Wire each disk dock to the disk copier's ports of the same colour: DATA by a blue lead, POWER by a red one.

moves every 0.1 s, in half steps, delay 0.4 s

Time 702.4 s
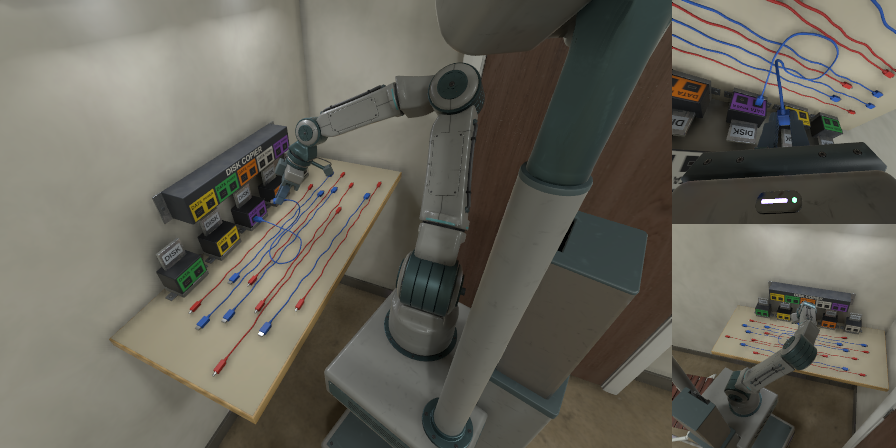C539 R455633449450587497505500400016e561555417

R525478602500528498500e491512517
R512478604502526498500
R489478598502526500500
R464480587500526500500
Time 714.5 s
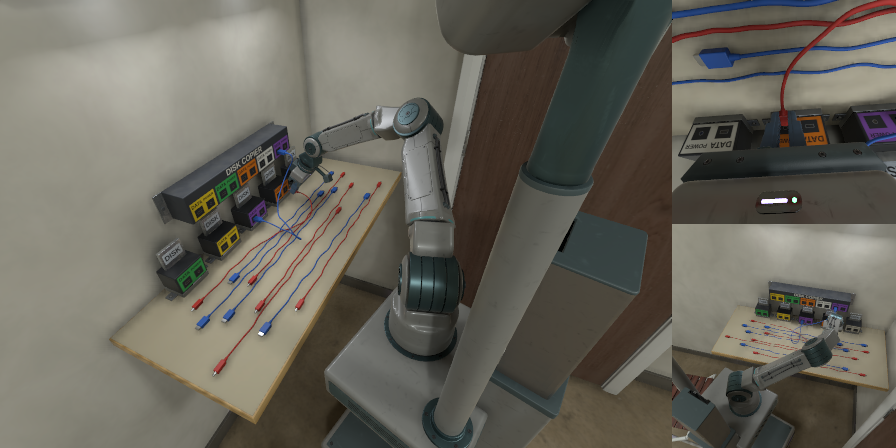C539 R452662501455586522458500409011e546579440

hold
hold
R489500506
R484500507
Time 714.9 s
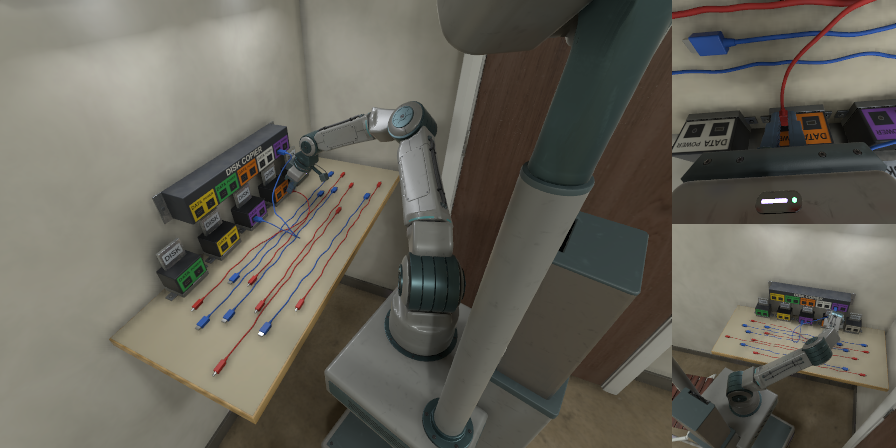C539 R450661502455587521458500409011e544580441

R486500508
hold
hold
hold
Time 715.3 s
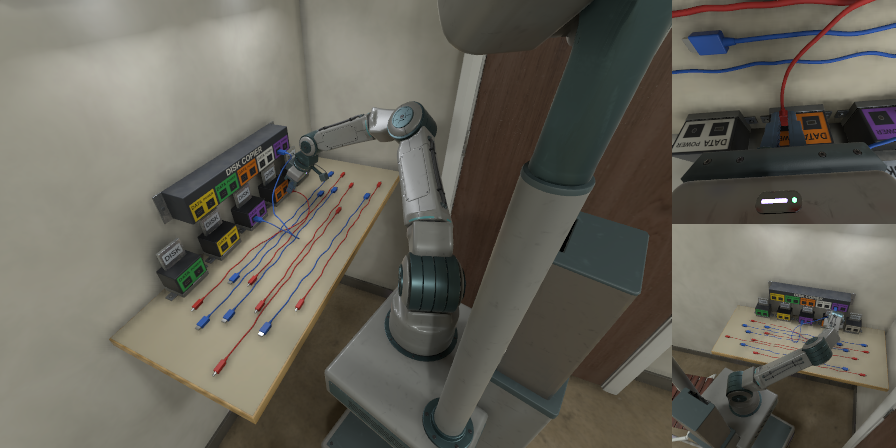C539 R450661502455587520458500409011e544581441

hold
hold
R489500506
R486500508
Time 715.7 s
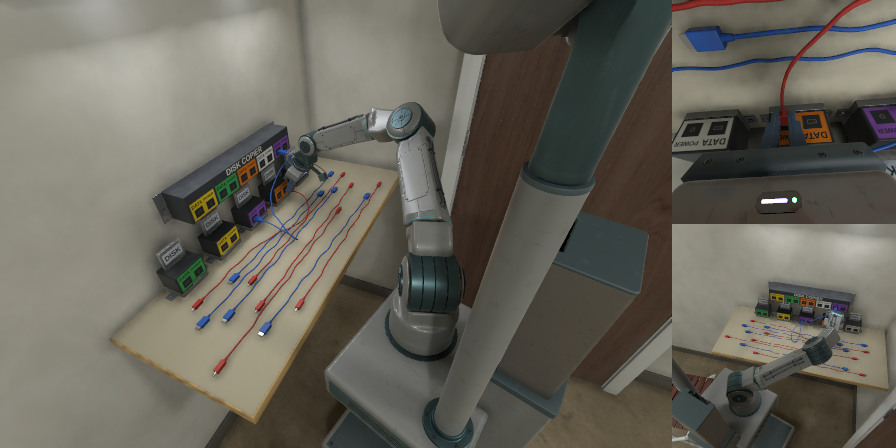C539 R449661502455587521458500409011e543581441

hold
hold
R495500503
R502500500
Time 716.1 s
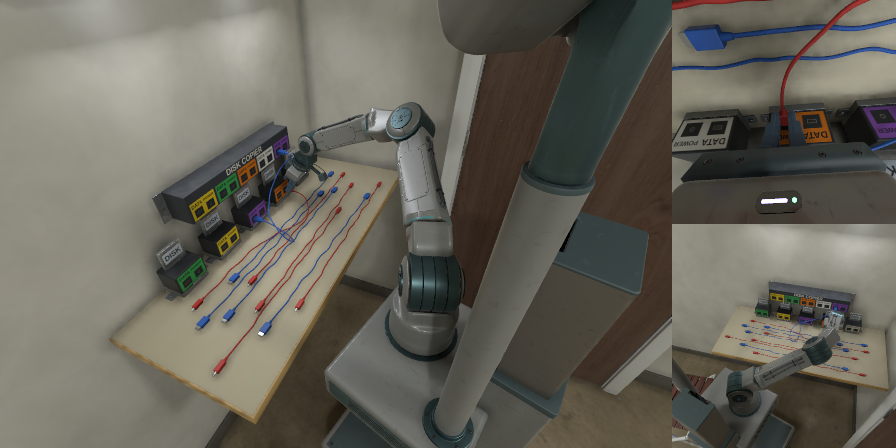C539 R449661502455587520458500409011e543581442

R502500498
R502500498
hold
hold
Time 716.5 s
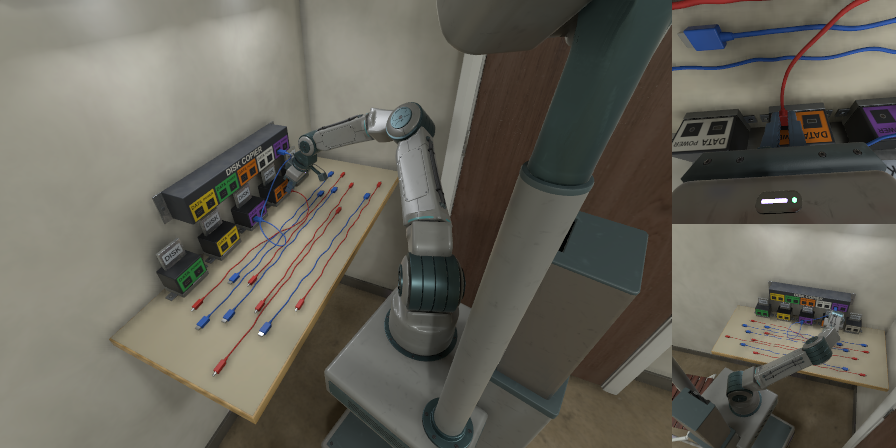C539 R449661502454586521458500409011e544581441

R502500500498500500510
R502500500498500500509
hold
R498498498
hold
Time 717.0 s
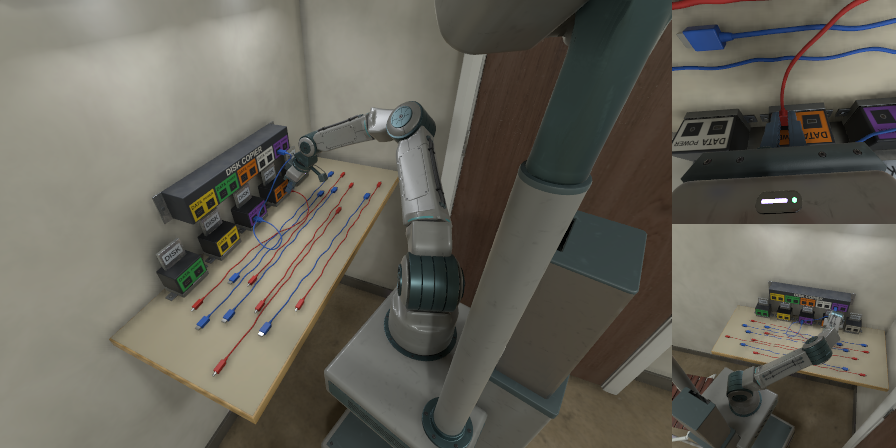C539 R449661502454586521458500409013e544580441

R507492497
R518480493500498500500
R538460480500492500500
R557444467500484500500
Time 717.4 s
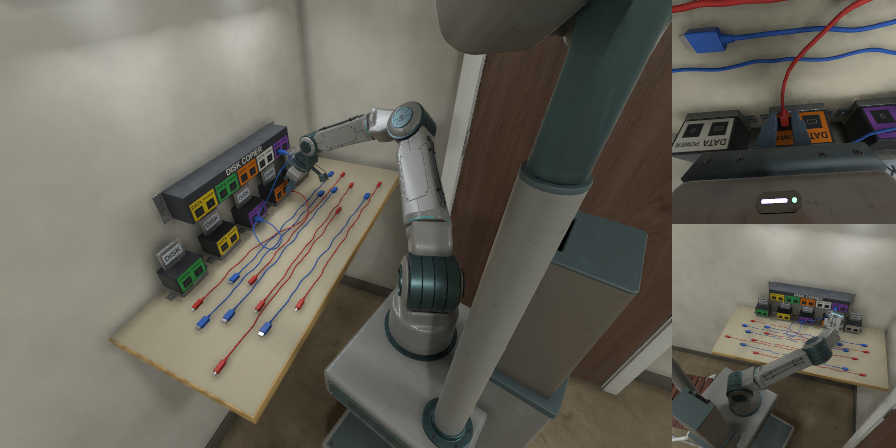C539 R450661502454586521458500409020e544580441

R567434457500478500500
R568434449500474500500e585476466
R562438436500474500500e582478462
R552442424500474500500
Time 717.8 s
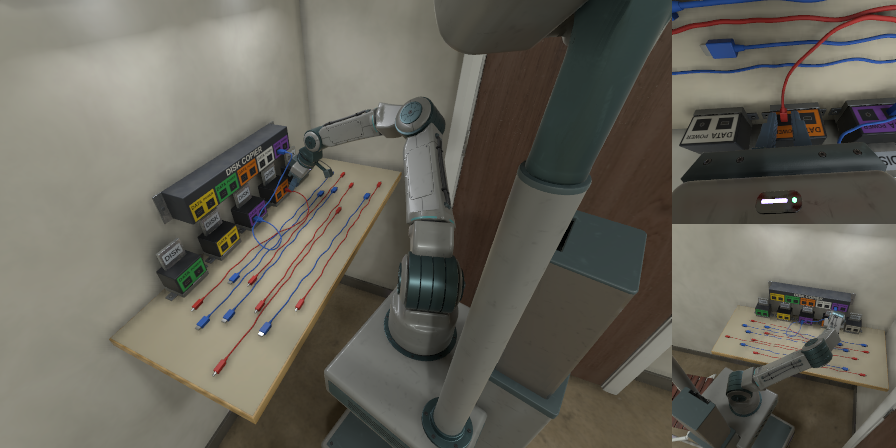C539 R457653498453586518464500407020e553575437

R530450410498472500500
R512460400498472500500
R490474395500472500500
R474484392500472500500
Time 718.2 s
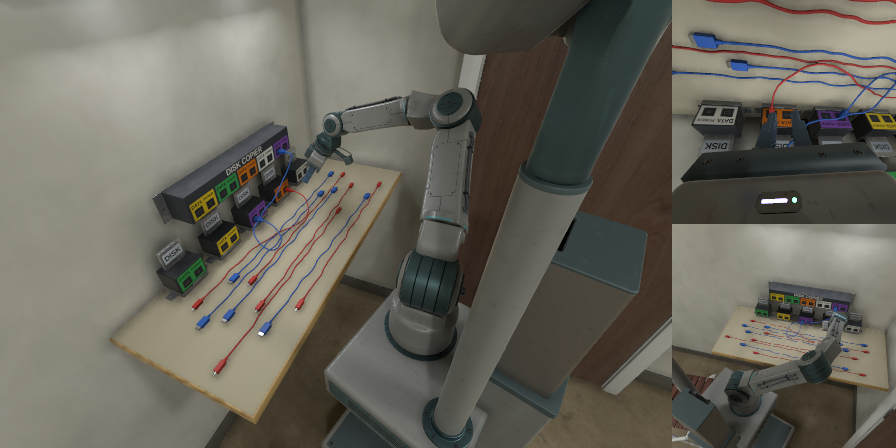C539 R471640485450586510482501402020e570569429

R462494394498472500500e497492493
R457502397498474500500e489496502
R453506398498474500500e479496506
R451506398500472500500e470496509
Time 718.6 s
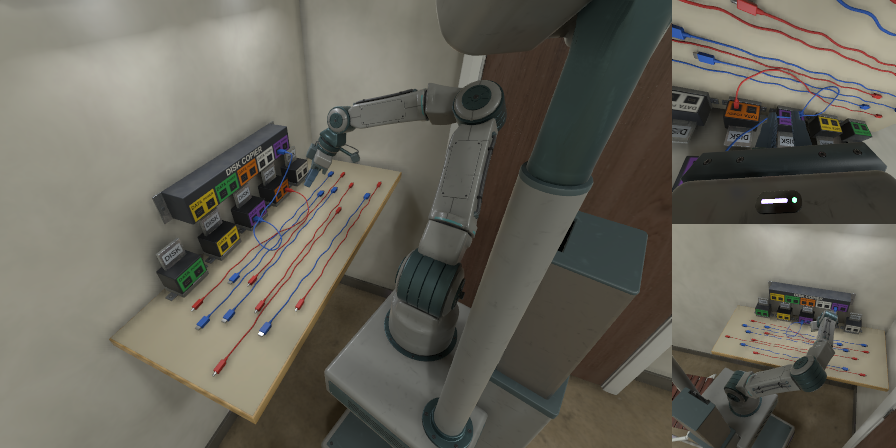C539 R470633462450586500503501400020e575564421

R449508399500472500500e463496512
R448510401500474500500e457496513
R448512401498474500500
R448514401498474500503
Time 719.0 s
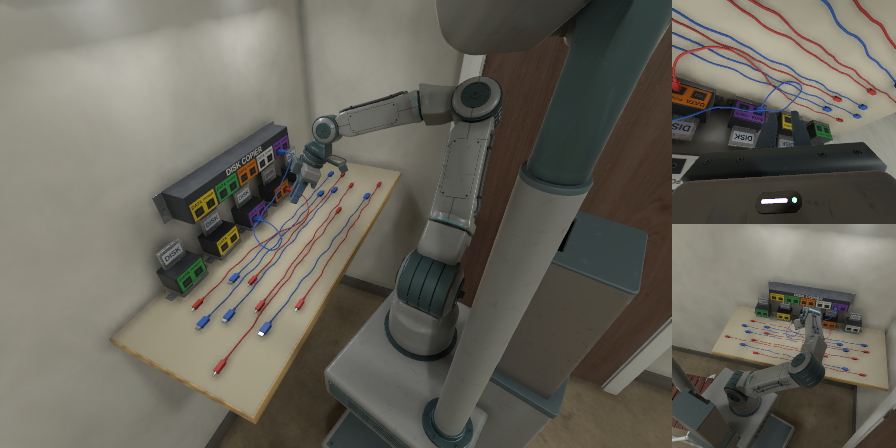C539 R460634439451587489523500403020e571562422

R448514403500474500500
R446514405500474500500
R443516407500474500500
R441518408500474500500
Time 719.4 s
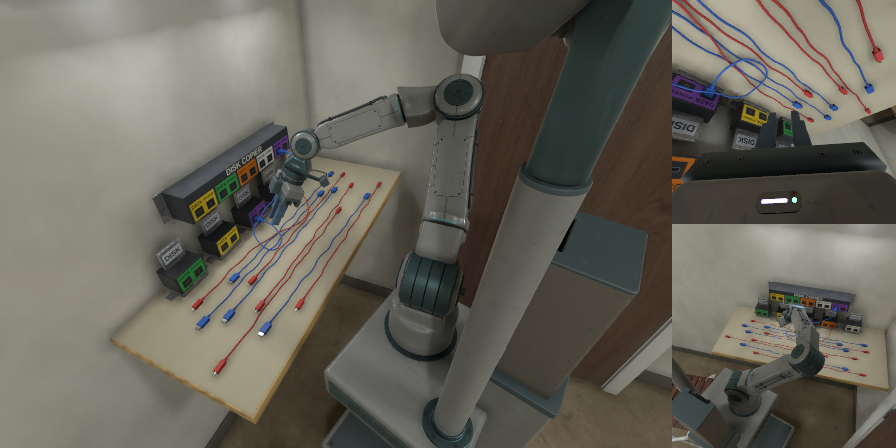C539 R449637418455587479542500409022e560561425

R438520412500474502500
R433522417498474502500e404526515
R423526429498474500500e394538516
R415530442500474500500e388546513
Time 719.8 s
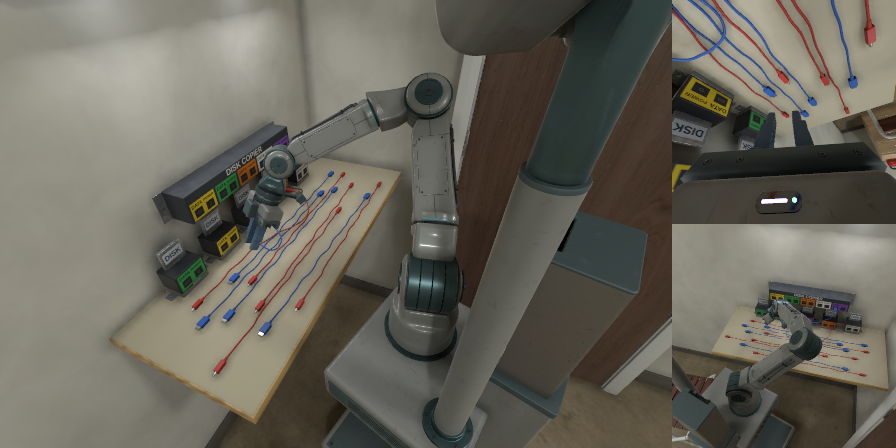C539 R436641397460587471559500419023e543561427

R411538462500474500500e390560513
R412546482500476500500e396572512
R427554497500480500500
R449556501502486502500
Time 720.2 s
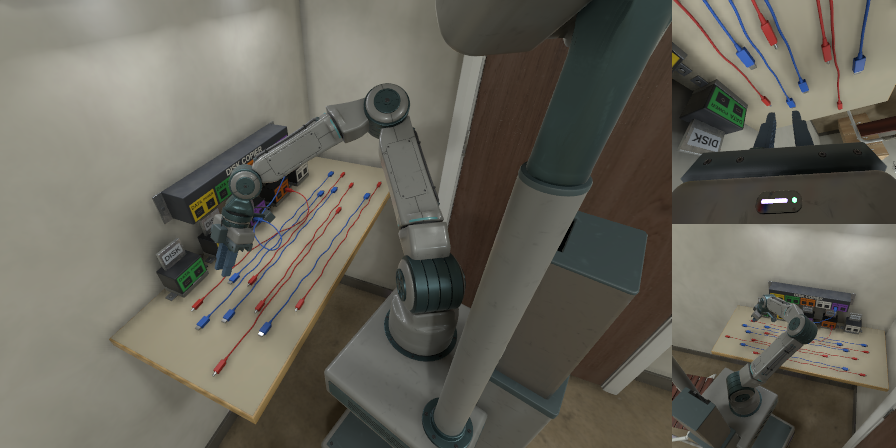C539 R420647381467587463574499433023e520569430

R475540502502492502500
R492518501
hold
R500500500
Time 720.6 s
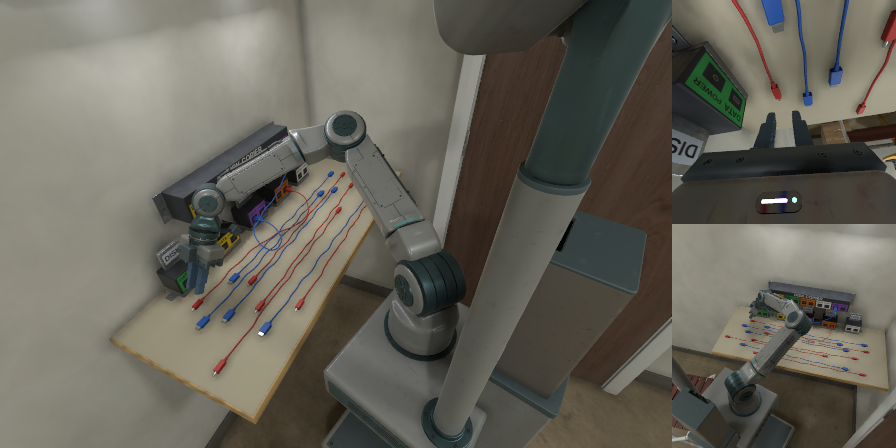C539 R404658379473587458584499445023e501584432

hold
hold
R501522504
R503542507500502500500
R502540502
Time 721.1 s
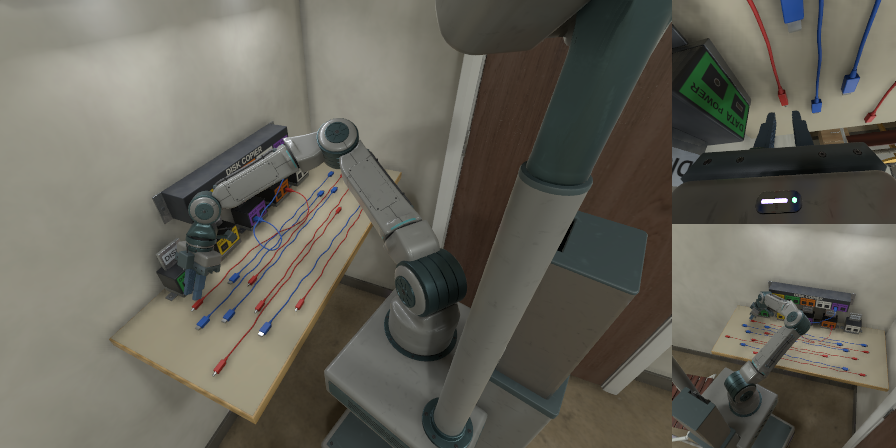C539 R403660379473587458584500446023e499585432

R500526498
R498518498
R498512500
R500506500
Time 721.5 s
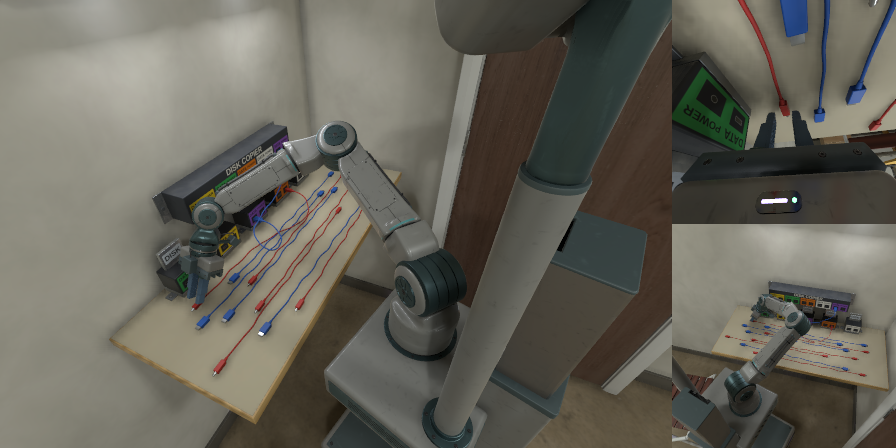C539 R403667379473587458584500445023e498588432

R502504500500500500477
hold
hold
hold
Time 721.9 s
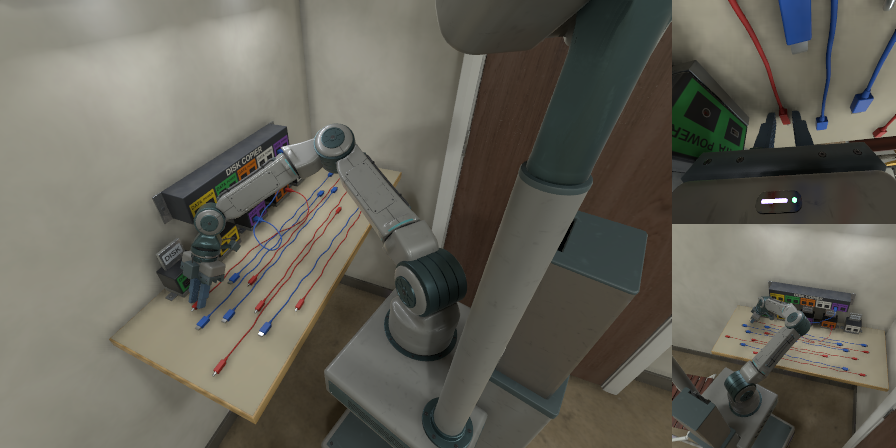C539 R403669379473587458584500445023e497589433

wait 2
R502492500500502500500
R508476499500506500500
R531450495500516500500
R556432494500524500500e568420486
R574428505500530500500e591410482
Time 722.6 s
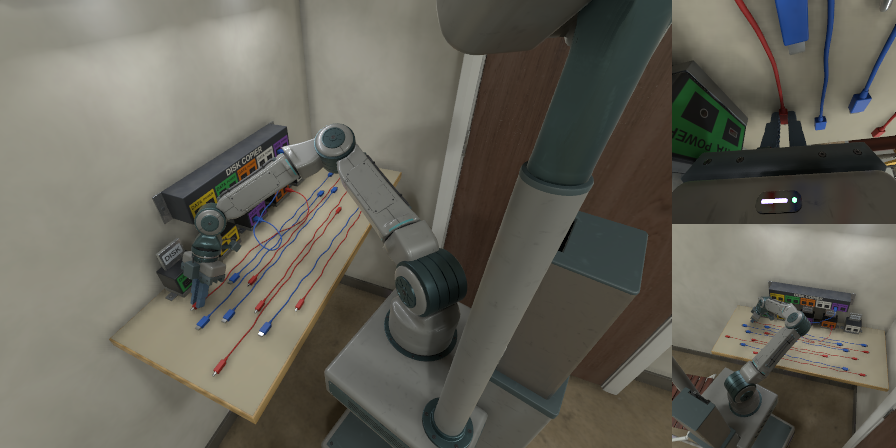C539 R403669379473587458584500445011e498588433

R581434523500534500500e604410474
R580440543498536500500
R575446560498536498500
R568450575500536498500
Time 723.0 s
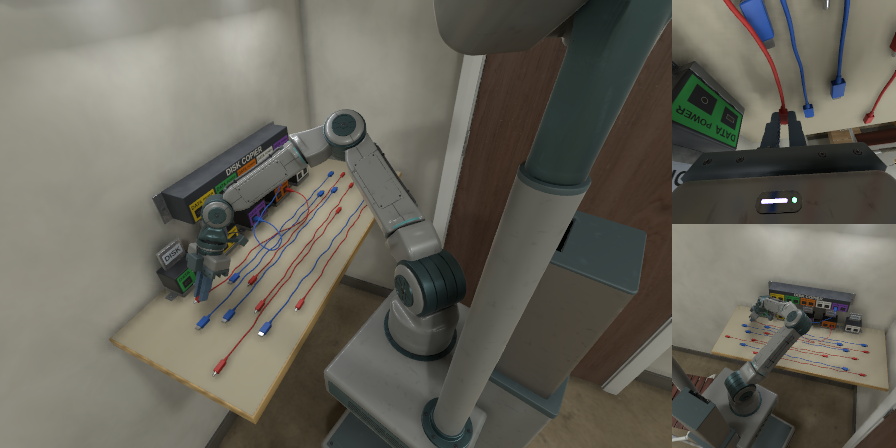C539 R412658378467587462575500434011e511572429

R563452582500536500500
R560456588500536500500
R555458591500536500500
R551458592500536500500e572484470
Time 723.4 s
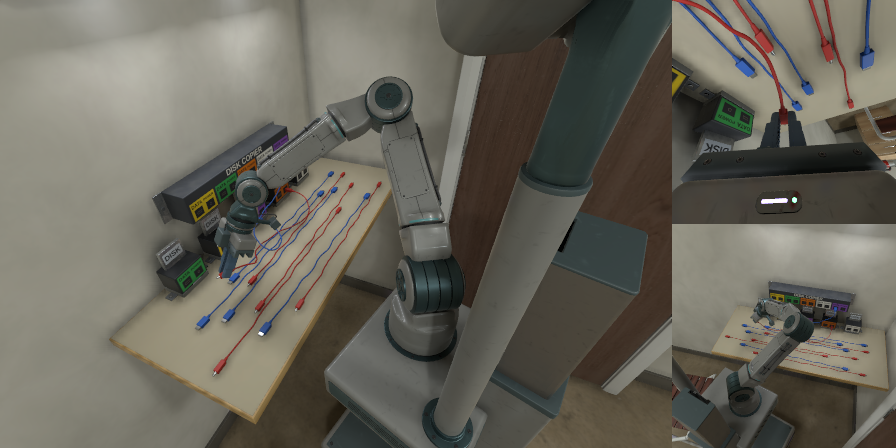C539 R429645389458587473554500416011e535557422

R550460596500536500500
R547462600500536500500
R543464599500536498500
R535466602500536500500
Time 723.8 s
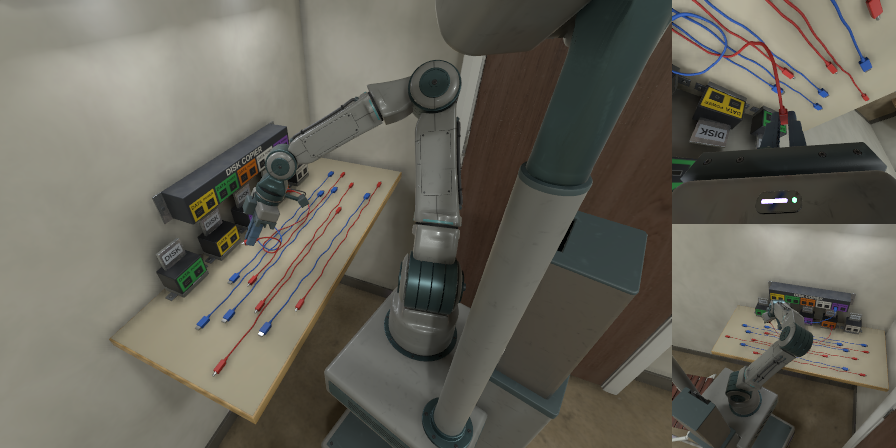C539 R441635408452586485529500404011e554552415

R524470606500536500500
R505476611500536500500
R483484609500536498500
R458494598502536498500
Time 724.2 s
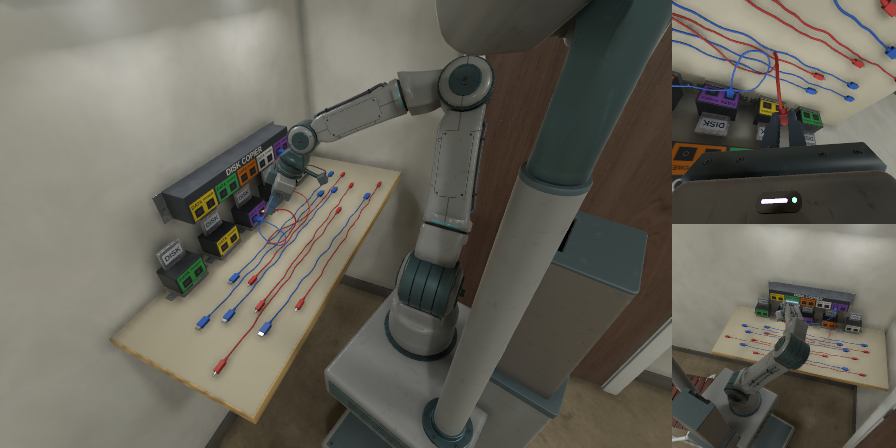C539 R451627430450587499502500400011e563549409

R438500585502536500500e420504524
R436502562502526500500
R446504541502516500500
R466502520502508500500
